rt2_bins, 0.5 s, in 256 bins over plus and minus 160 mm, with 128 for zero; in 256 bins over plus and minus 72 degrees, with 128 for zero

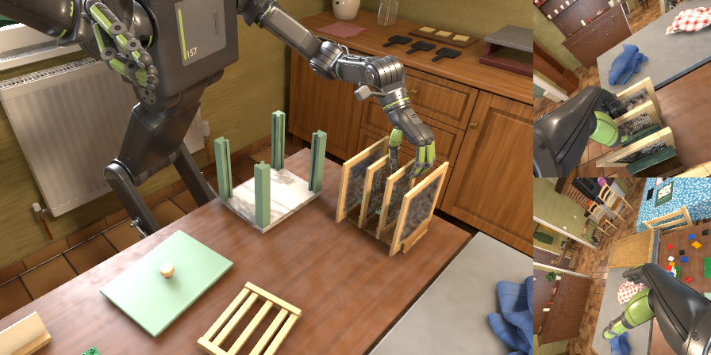R 462 -431 595, 96 14 -22, 3 -90 -44, 96, tips 15 -12 123, 21 106 124, 4 106 125, -13 107 122, -28 104 102. L 620 50 177, 5 -19 -98, -97 22 -9, 24, tips 15 -27 124, 21 -66 125, 4 -66 125, -12 -67 122, -28 -69 109. Base. Camera 781 -734 720, -45 66 -60, 83 56 -1

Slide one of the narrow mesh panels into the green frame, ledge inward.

0 128 128 128 128 128 128 0 128 128 128 128 128 128 128 128 128 128 128 128 128 128 128 128 127 128 128 128 128 255 130 109 124 128 143 123 128 140 125 128 135 128 128 135 128 128 128 128
